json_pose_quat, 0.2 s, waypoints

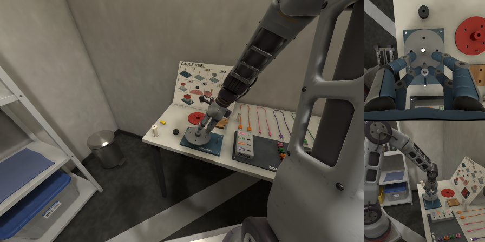R 766 -16 101, 18 30 -94, 85 -52 0, 31, tips 18 -23 146, 18 23 146, -18 13 148, -18 -12 148. Base. Head -10 39. Camera 321 175 514, 77 -14 -63, -17 -98 0
{"arm": {"position": [0.766, -0.016, 0.101], "rotation": [0.087, -0.859, -0.481, -0.152], "gripper": 0.031, "thumb": [0.018, -0.023, 0.146], "index": [0.018, 0.023, 0.146], "middle": [-0.018, 0.013, 0.148], "ring": [-0.018, -0.012, 0.148]}, "base": [0.000, 0.000, 0.000], "head": [-0.174, 0.677]}

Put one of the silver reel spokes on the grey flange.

{"arm": {"position": [0.768, -0.012, 0.093], "rotation": [0.084, -0.862, -0.476, -0.151], "thumb": [0.018, -0.024, 0.146], "middle": [-0.018, -0.012, 0.136], "ring": [-0.018, 0.011, 0.136]}, "base": [0.000, -0.001, 0.001], "head": [-0.177, 0.677]}
